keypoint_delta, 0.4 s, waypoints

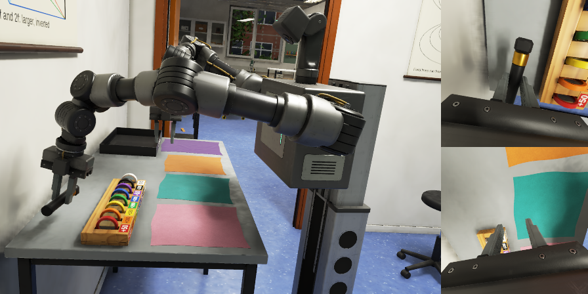R -176 302 1234, 0 100 0, 99 0 17, 44. L -370 376 836, -18 98 1, 98 18 -6, 23. Base. Camera 464, 2 25 97, 100 -9 0

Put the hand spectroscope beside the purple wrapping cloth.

R500500500 L557459520495499502507502498 B500500500
